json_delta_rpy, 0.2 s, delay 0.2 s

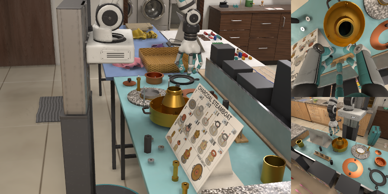R 423 21 289, -1 1 -100, 96 28 0, 42, tips 0 -29 146, 28 -9 146, 17 24 147, -17 23 146, -27 -9 147. Base. Camera 104 -1597 847, 7 92 -39, 100 -7 2

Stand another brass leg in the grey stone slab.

{"arm": {"position": {"x": 2.3, "y": -56.7, "z": 3.0}, "rotation": {"roll": 0.0, "pitch": -0.1, "yaw": -0.8}}}
